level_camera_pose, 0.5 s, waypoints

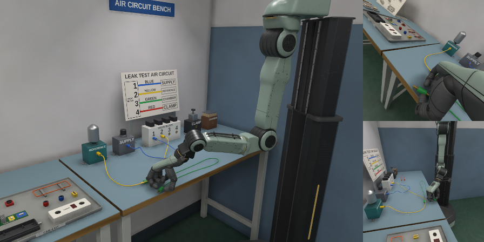R -69 596 1021, -6 99 -13, -91 0 42, 12, tips 22 34 128, 23 79 130, 8 53 89, -13 48 79. Base. Camera 1413, 1 28 96, 100 -3 0
R483649505494599487409500542012t500500500i500500500m500500500r500500500 B500500500

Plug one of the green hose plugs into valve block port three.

R483649505494599487409500542005t500504500i501493500
